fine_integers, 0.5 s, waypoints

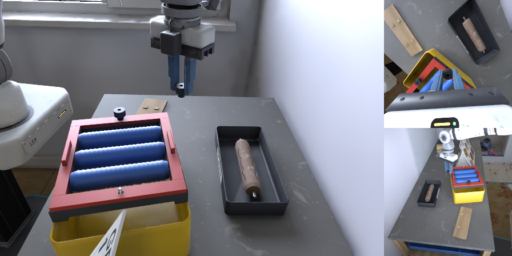R 621 -100 233, 0 1 -100, 92 -39 -1, 22. Camera 713 -589 482, -11 81 -58, 99 16 3
62069,-10021,23297,-26138,-17270,-25,2221

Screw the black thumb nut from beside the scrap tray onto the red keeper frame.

58199,-23803,23297,-17409,-26057,-13,0
